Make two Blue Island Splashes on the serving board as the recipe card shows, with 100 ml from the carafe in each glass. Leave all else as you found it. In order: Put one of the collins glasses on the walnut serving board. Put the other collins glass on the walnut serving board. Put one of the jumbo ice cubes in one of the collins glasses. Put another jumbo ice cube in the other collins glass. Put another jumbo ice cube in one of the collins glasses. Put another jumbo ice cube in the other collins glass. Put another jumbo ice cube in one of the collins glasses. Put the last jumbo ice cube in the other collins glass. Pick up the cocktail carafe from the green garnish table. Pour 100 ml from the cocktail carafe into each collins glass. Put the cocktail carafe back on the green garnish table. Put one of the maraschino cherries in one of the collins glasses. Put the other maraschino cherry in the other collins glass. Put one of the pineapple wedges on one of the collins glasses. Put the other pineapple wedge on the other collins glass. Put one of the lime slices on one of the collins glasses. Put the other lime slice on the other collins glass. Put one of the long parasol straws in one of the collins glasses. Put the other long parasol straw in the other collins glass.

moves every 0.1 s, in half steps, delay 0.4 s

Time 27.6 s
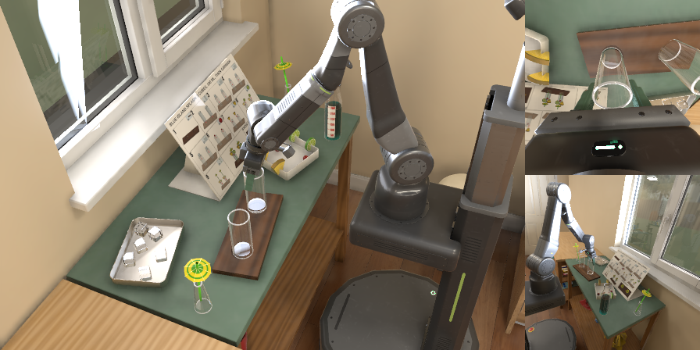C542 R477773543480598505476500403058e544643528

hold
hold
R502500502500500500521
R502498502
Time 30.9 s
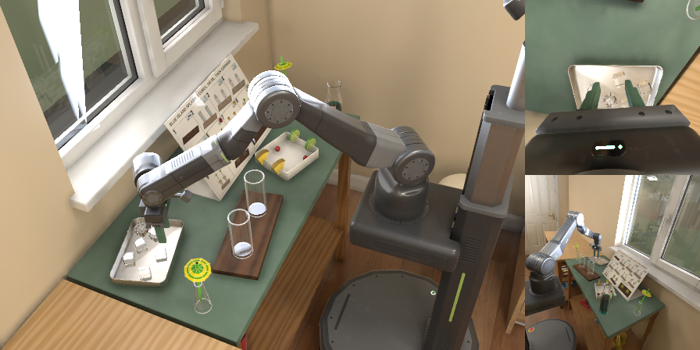C542 R417785506499600501496501400045e498680509

hold
R502498502
hold
hold
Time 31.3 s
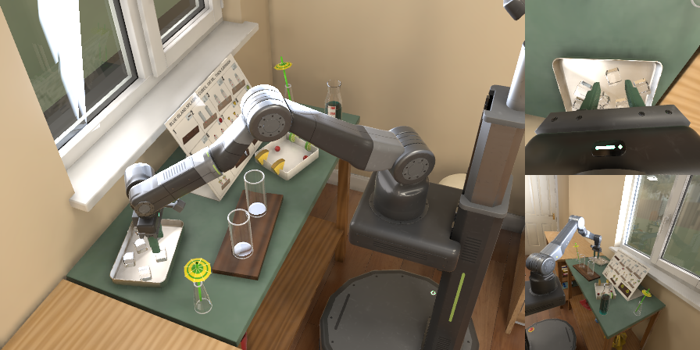C542 R412791502500600500499500400045e493687507

R502502500500496500500
R504506499500488500500
R504514497500480500500
R504518497500476500500
R502524500500478500500
R502526500498482500500
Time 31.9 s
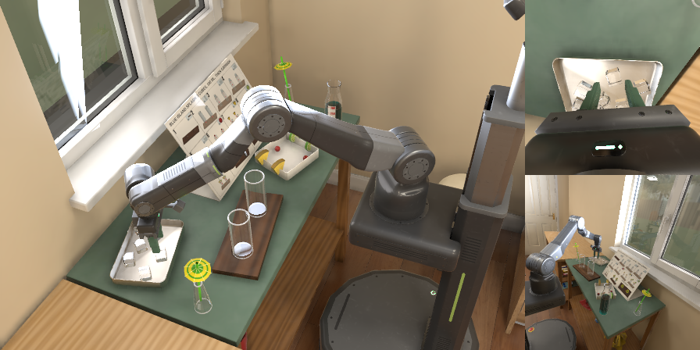C542 R411791502500600500500500400045e493688507

R502526500498490500500
R502522500500496502500
R502512502
R502502502500500500497
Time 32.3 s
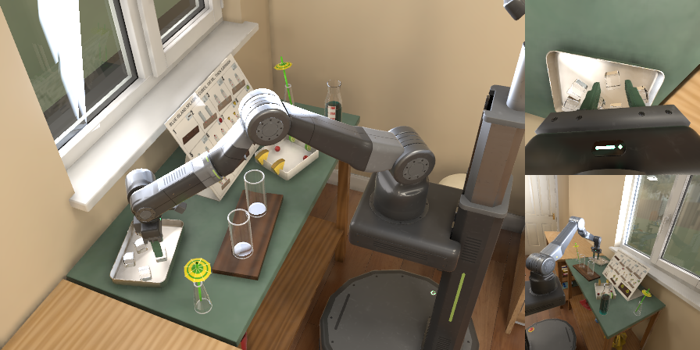C542 R412796502500600500516500401045e491690506

R502500502
hold
R502498500
R502498500500500500497
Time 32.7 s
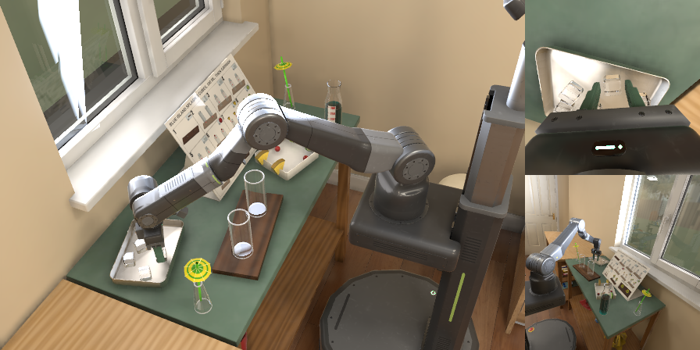C542 R412800502500600500521500402045e490692506

hold
R502498502500500502497
hold
R504496499500500500497
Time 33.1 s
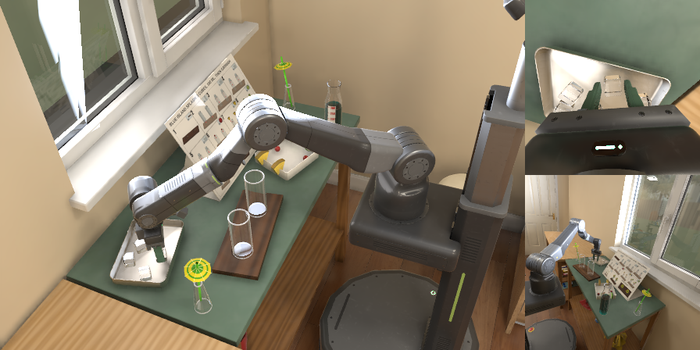C542 R412801502500600500521500402042e490693506

hold
R502498502500500500497
hold
R502496502500500500497
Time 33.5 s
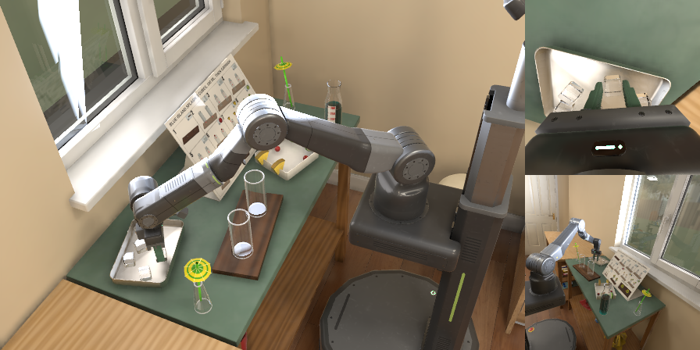C542 R412801502500600500521500402036e490692506

R502482500
R504464499500502500497
R512450502
R525444502500504500497
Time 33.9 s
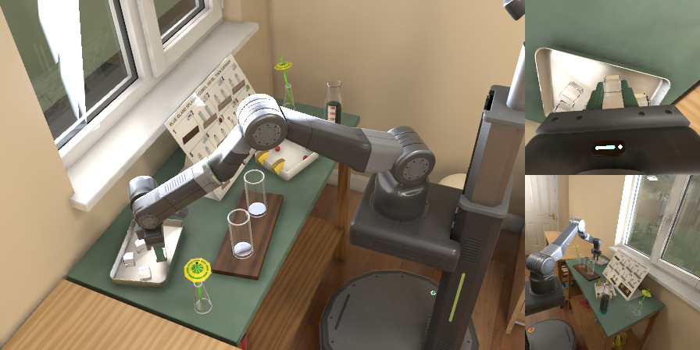C542 R412801502500600500521500402031e490692506

R545436503500510500500
R565430504500516500500
R578428504500518500500
R581428504500520500500
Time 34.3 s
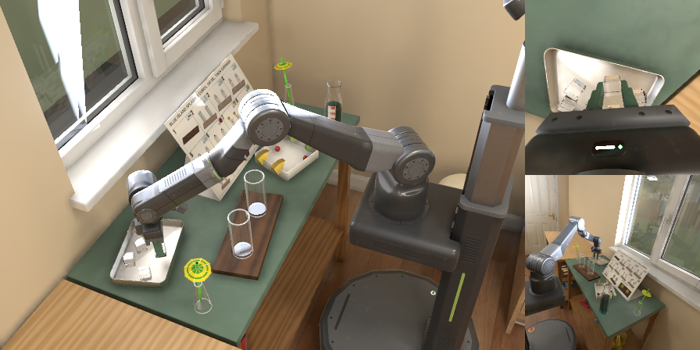C542 R412796502500600500520500402030e492688506

R581430504500520500500
R584432506500520498500
R588434505500520498500
R590440505500520500500
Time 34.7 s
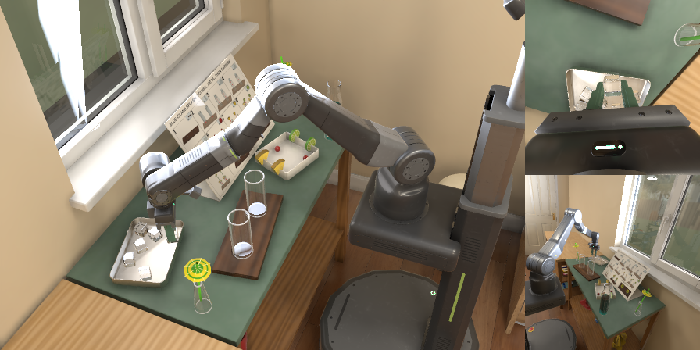C542 R425780502500600500509500400030e504672508

R594452504500520500500
R594466504500518498500
R585484503500516498500
R573502501500512498500
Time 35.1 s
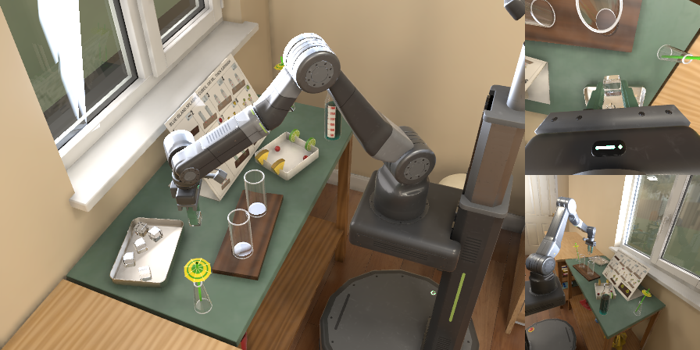C542 R441767503500600500496500400030e521657511

R549514501500508498500
R526518500500504500500
R510520500
R504522501
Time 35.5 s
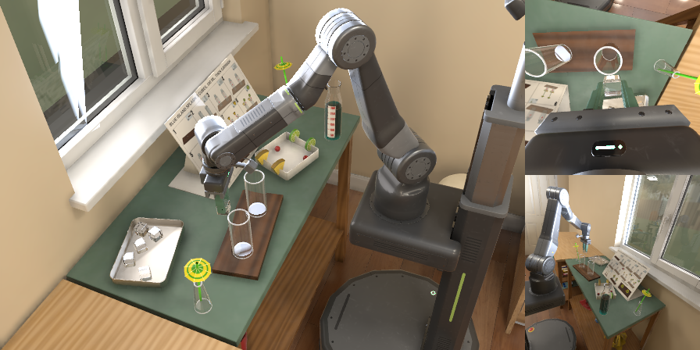C542 R463758504499600500480500402030e538646514

R500526502
R502526502500500500513
R502518502
hold
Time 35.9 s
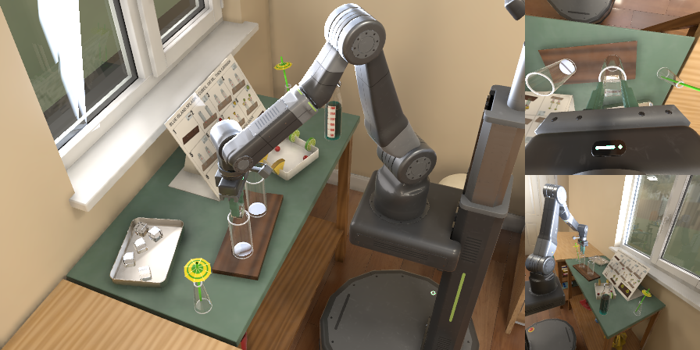C542 R470762504500600500477500403030e541645514

hold
hold
hold
hold
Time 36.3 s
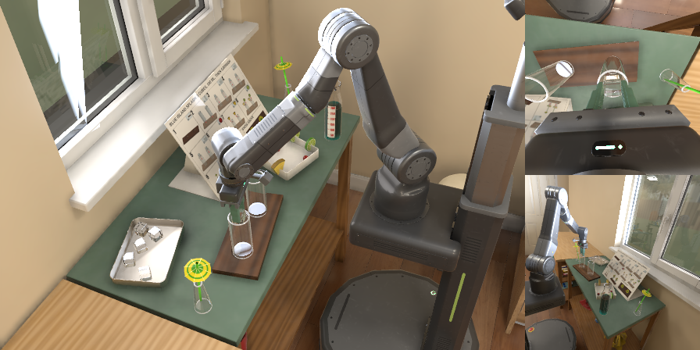C542 R470767504500600500477500403030e538647513

hold
hold
hold
hold
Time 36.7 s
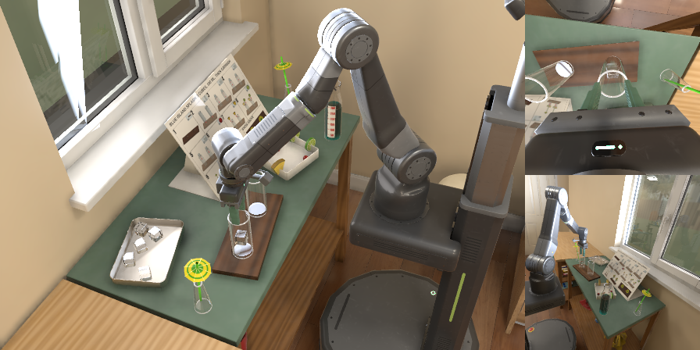C542 R470767504500600500477500403043e538647513

hold
R500486502
R496474503500502500500
R483476509500504500500
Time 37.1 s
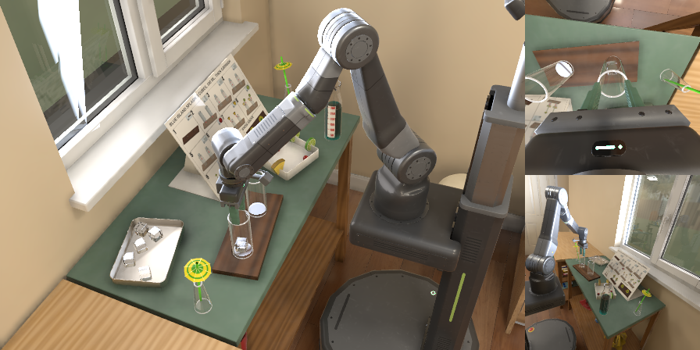C542 R470767504500600500477500403043e538647513

R464488514500506500500
R440500519500512500500
R421510524500516500500
R411524528500518500500
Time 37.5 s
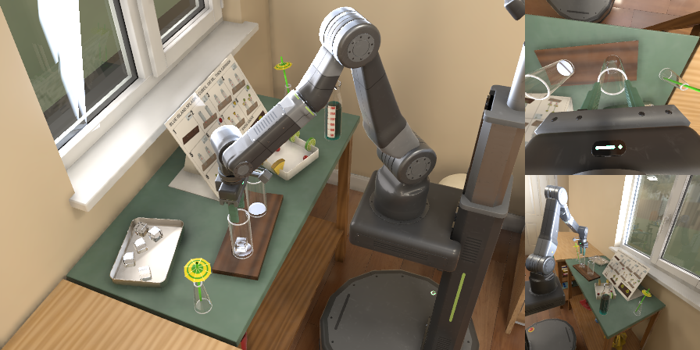C542 R469765504500600500476500403043e539646514

R405534528500520500500
R405538527500520500500
R407538526500520502500
R409540526500520502500
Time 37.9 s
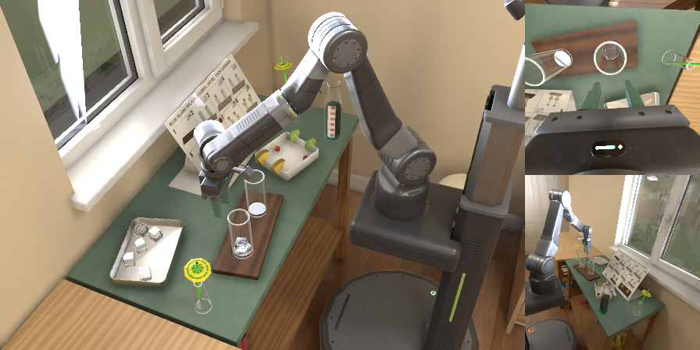C542 R459764507500600500469500405043e530650514

R409542526500520502500
R409544526500520502500
R413542523500518502500
R422540522498516502500
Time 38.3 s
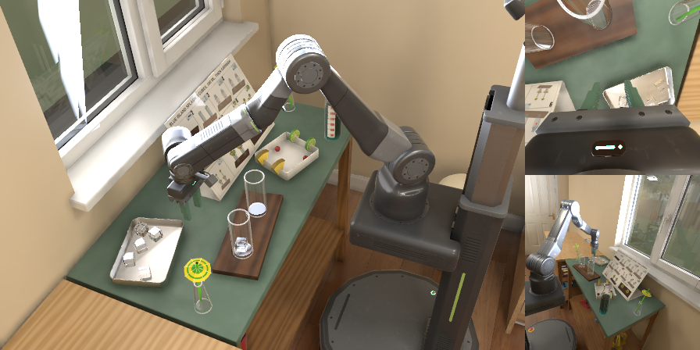C542 R435773513501600500454500411043e512663515

R438536517498514502500
R461532512500508502500
R484526504500504502500
R496514501
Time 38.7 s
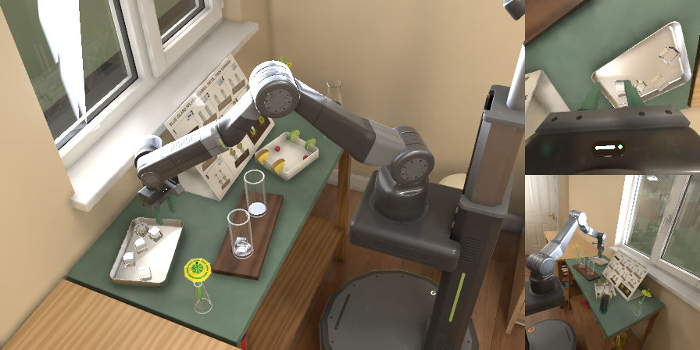C542 R415782519501600500441501419043e496680516

R500504502
hold
hold
R502498500
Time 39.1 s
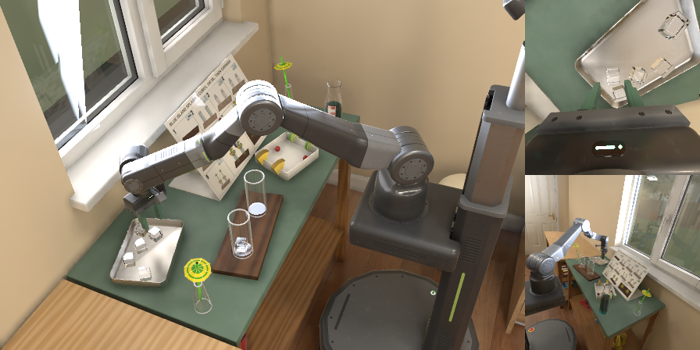C542 R405790521500600500436500424043e489691517

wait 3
R502508500500498500500
R502518500500496500500
R502530500500494500500
R504534499500494500500
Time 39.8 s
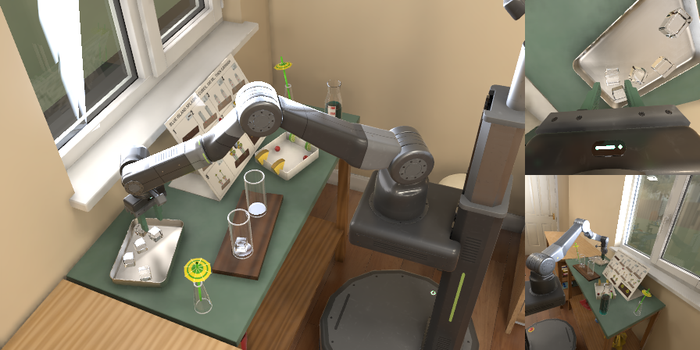C542 R405791521500600500435500424043e488691517

R504532499
R502522500
R502510500
R502502502500500500497
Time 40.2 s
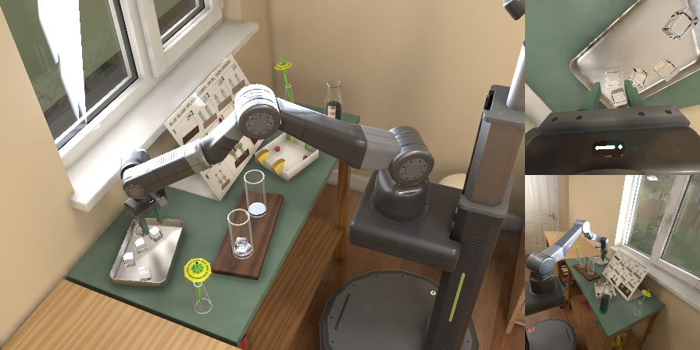C542 R405794521500600500437500422043e487694517

hold
R502500502
hold
R502498500500500502497
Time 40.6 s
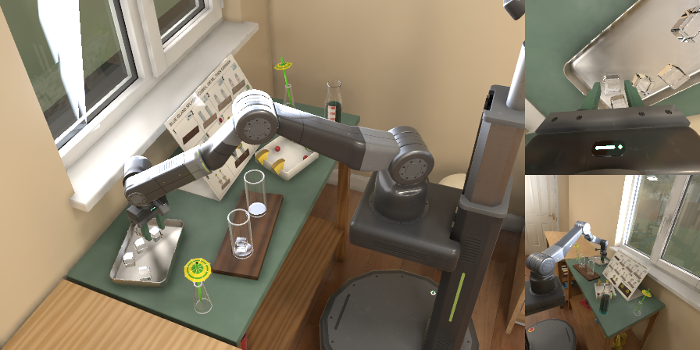C542 R405801521500600500439500421043e486697517

hold
R502498502500500500497
R502498502
R502498502500500500497
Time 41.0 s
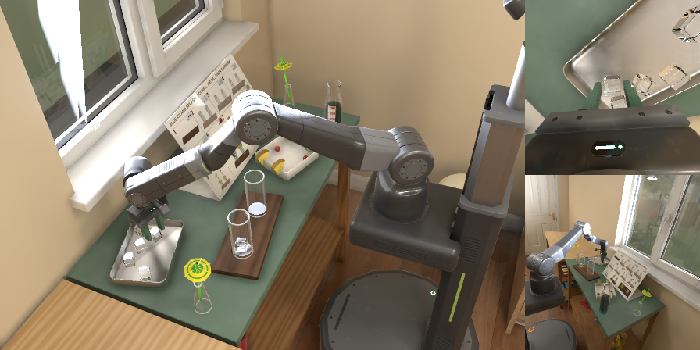C542 R405801521500600500439500421040e486697517

hold
R502498500500500500497
hold
R502494500500500500497
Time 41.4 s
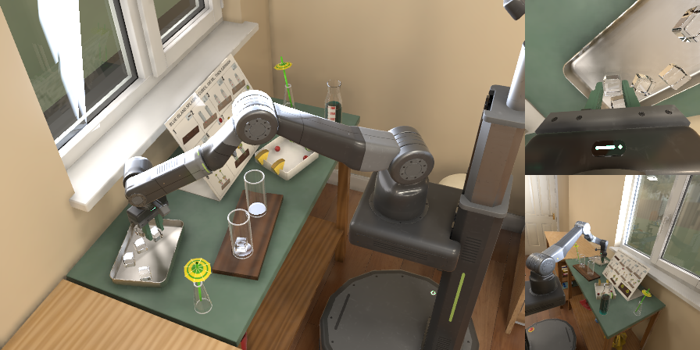C542 R405801521500600500439500421034e486697517

R504480501
R504464501500500500497
R513454504500498500500
R528448508500496500500
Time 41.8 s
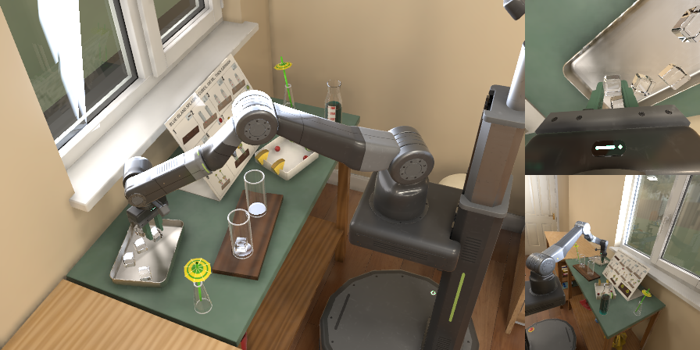C542 R405801521500600500439500421030e486697516

R553446516500490500500
R574444523500486500500
R585440526500486500500
R589440527500486500500
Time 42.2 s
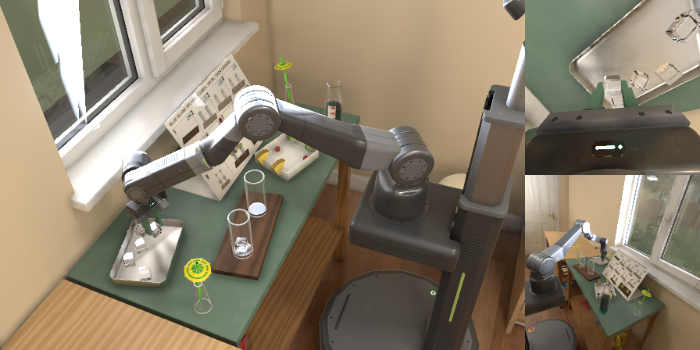C542 R406795521500600500439500421030e488693517

R593442528500484500500
R595442528500484498500
R593444528500484498500
R593446528500484500500
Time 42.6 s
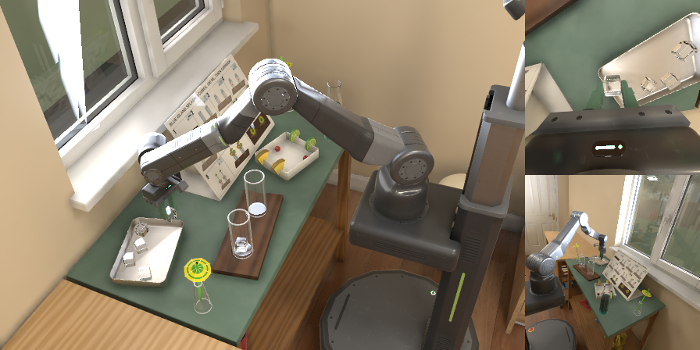C542 R420783525500600500446500416030e499675520

R595446528500486500500
R597448528500486498500
R599458527500484498500
R600470529500484498500
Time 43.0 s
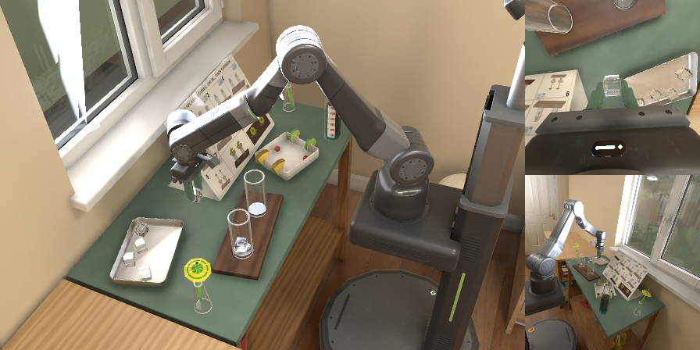C542 R438772531500600500456500410030e516659523

R593486526500488498500
R580500522502490500500
R555510516502492500500
R531516507
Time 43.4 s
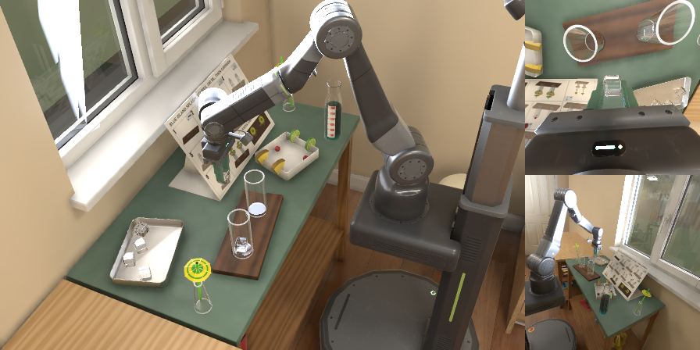C542 R461760537499600500468499405030e535646527

R512522502
R504522501
R502526502
R502528500500500500513
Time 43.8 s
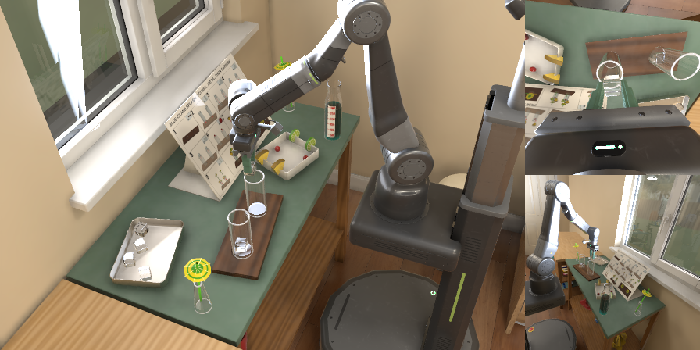C542 R477759542499600500475500403030e548641529

R500518500
R500506500
hold
hold
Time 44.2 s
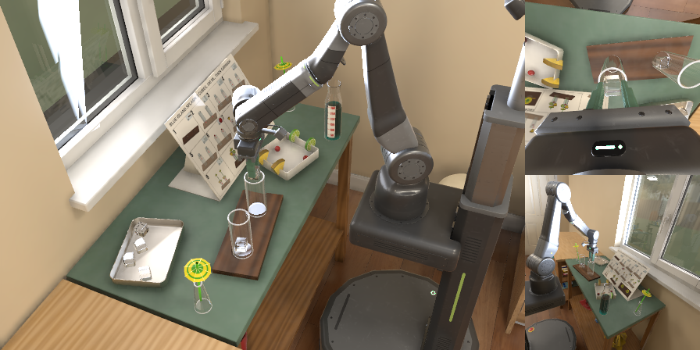C542 R479765543500600500476500403030e545642529

hold
hold
hold
hold
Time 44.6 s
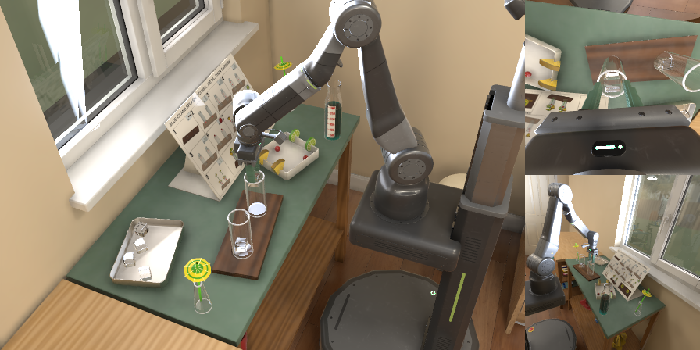C542 R479767542500600500476500403043e543643529

hold
hold
hold
hold
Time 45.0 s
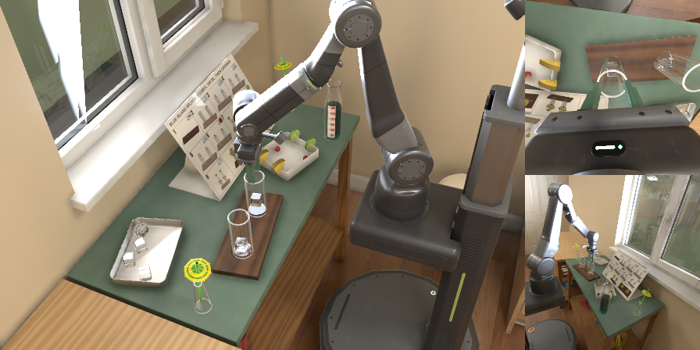C542 R479767542500600500476500403043e543643529

R500486500
R498474498500498500500
R483476494500494500500
R462484490500490500500
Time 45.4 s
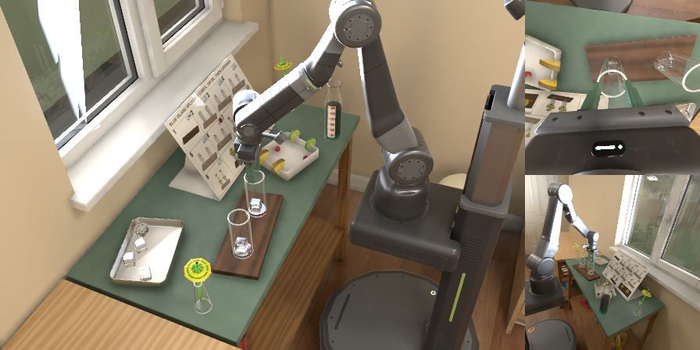C542 R479767542500600500476500403043e543643529

R438492481500486500500
R421498475500480500500
R411510471500476500500
R406520468500476500500
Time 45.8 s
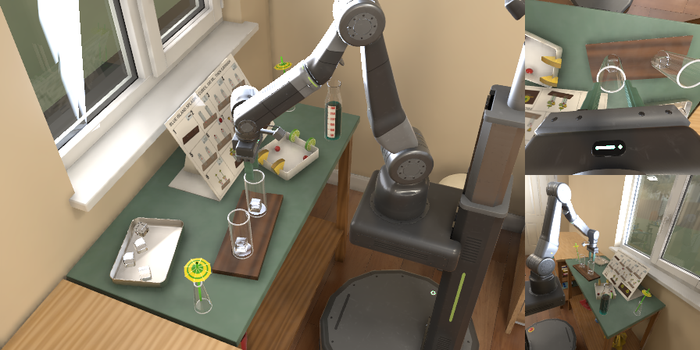C542 R478764542500600500477500403043e545642529

R406526464500476500500
R407530463498474502500
R409532463498474502500
R409532463500476502500
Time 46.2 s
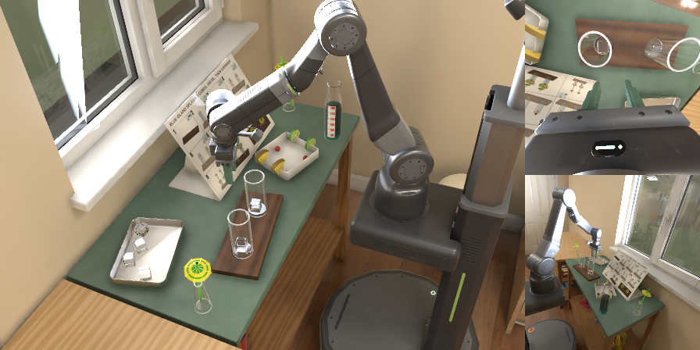C542 R461763537500600500492500400043e533648526

R410532465500476500500
R410532465498474500500
R412534465498474502500
R411534463500476502500
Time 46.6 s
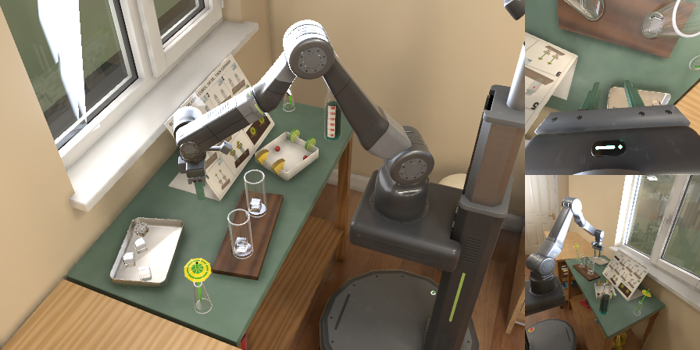C542 R440770529500600500512500401043e516659522

R411534463500476502500
R414534464500474502500
R427532471498478502500
R444530476498484502500
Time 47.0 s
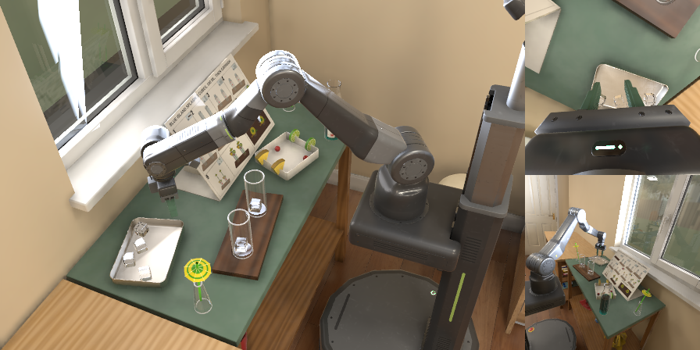C542 R419778521501600500531500405043e500674517

R466526487500490502500
R485522494
R496512499498498502500
R500504500
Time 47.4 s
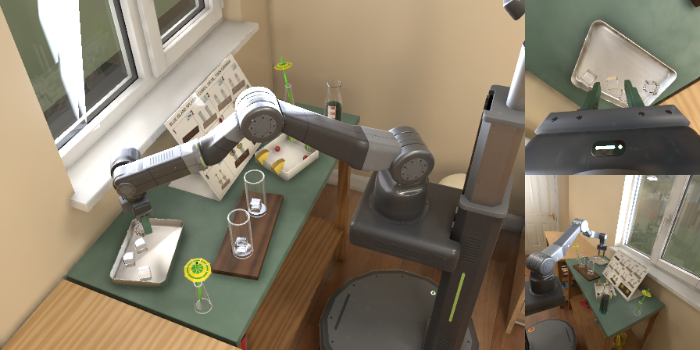C542 R401786513501600500547500412043e487695513

R502500502500500500500
hold
hold
hold
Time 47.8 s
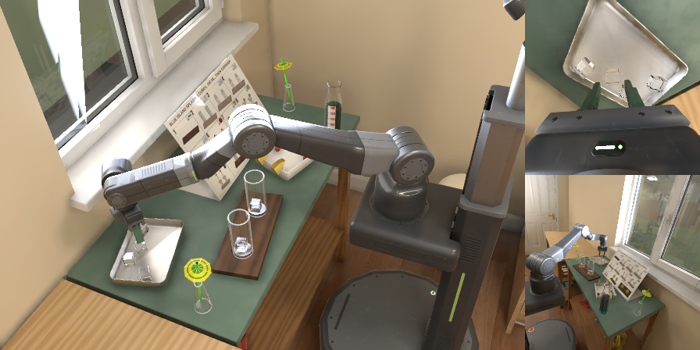C542 R395791511500600500552500415043e484703511

R502508502500502500500
R502518502
R504530501500504500500
R504534501
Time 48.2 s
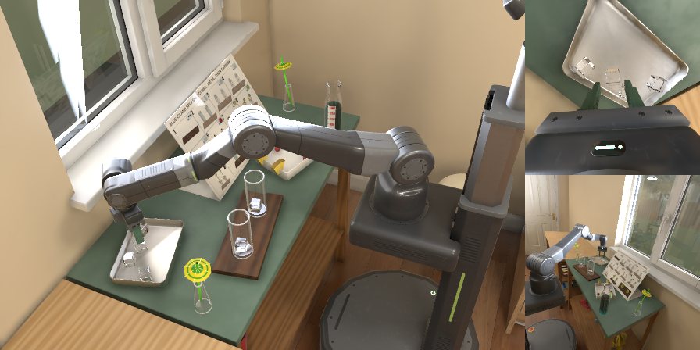C542 R395791511500600500552500415043e484703511

R502532502
R502522502
R502510502
R502500500500500502497
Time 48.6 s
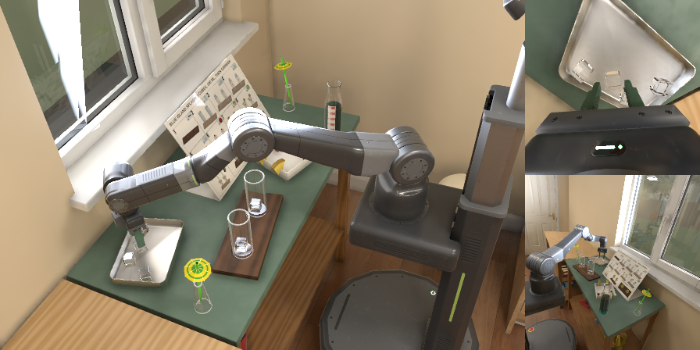C542 R395796511500600500550500413043e483705511

R502498500
hold
R502500502
R502500502500500500497
